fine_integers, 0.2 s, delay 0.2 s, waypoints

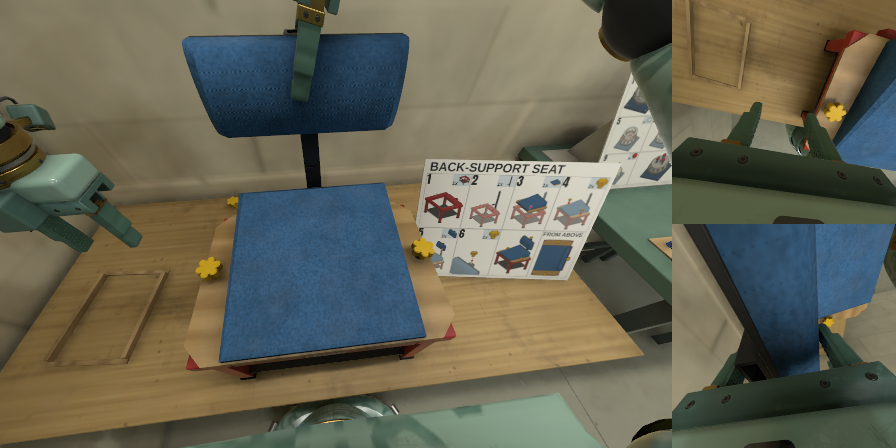R 516 2 458, -1 27 -96, -100 -1 0, 83. L 389 290 307, 1 -1 -100, 0 -100 1, 56. Base. Camera 175 -8 568, 62 -7 -78, -11 -99 0
51555,225,45764,-20943,20667,2875,8330,38917,29024,30713,31343,78,93,5635,0,0,0

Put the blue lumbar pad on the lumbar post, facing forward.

51555,225,39764,-21012,20751,2857,7335,38896,29066,30667,31347,-119,23,5635,6,-18,-8
